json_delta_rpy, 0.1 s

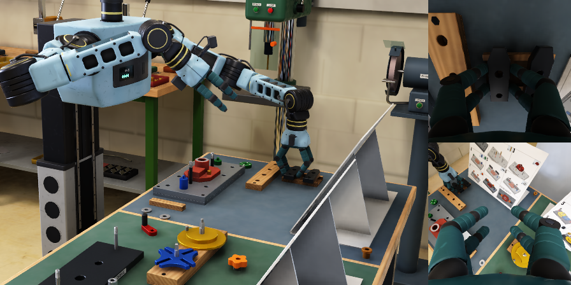R 510 -236 331, 56 49 -67, 66 -75 0, 34, tips 19 -25 131, 19 25 131, -19 25 131, -19 -26 131. L 571 192 29, 0 0 -100, 100 -1 0, 29, tips 19 21 131, 19 -23 131, -19 -23 131, -19 22 131. Base. Camera 1067 -1564 655, -38 88 -29, 91 41 3

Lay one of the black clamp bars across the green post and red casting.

{"left": {"grip": 0.10, "thumb": {"thumb_x": 0.0, "thumb_y": -10.3, "thumb_z": -6.1}, "index": {"index_x": 0.0, "index_y": 13.1, "index_z": -12.2}, "middle": {"middle_x": 0.0, "middle_y": 14.0, "middle_z": -10.9}, "ring": {"ring_x": 0.0, "ring_y": -14.4, "ring_z": -11.0}}}
